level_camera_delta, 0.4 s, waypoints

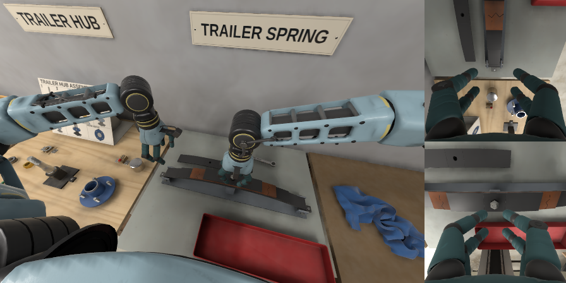R 72 437 217, 0 100 0, 97 0 -23, 24, tips 19 -20 131, 19 20 131, -19 20 131, -19 -20 131. L -175 400 296, 0 100 0, -23 0 -97, 57, tips 19 37 131, 19 -36 131, -19 -36 131, -19 37 131. Base. Camera 611, 0 76 65, 100 0 0

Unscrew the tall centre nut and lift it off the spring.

R490514508501571500501t500500499i500500500m500500500r500500500 L500500500500500500501t500500500i500500500m500500500r500500500
